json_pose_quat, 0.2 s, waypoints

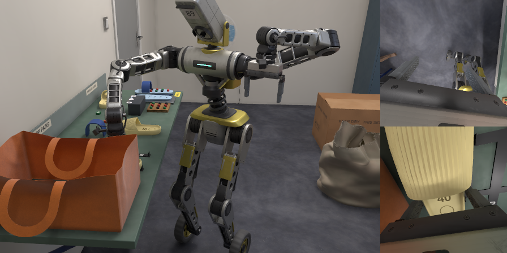R 549 -136 822, -1 0 -100, -88 -48 1, 92. L 297 351 1123, 0 0 -100, 0 -100 0, 110. Base. Camera 1418 753 1486, -78 -49 -38, -53 85 0
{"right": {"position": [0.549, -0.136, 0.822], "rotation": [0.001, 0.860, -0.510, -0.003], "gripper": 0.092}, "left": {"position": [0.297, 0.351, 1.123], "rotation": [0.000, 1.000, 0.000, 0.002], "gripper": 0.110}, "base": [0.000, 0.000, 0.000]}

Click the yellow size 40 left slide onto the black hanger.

{"right": {"position": [0.548, -0.136, 0.799], "rotation": [-0.008, 0.862, -0.507, -0.005], "gripper": 0.080}, "left": {"position": [0.300, 0.350, 1.122], "rotation": [0.000, 1.000, 0.000, 0.000]}}
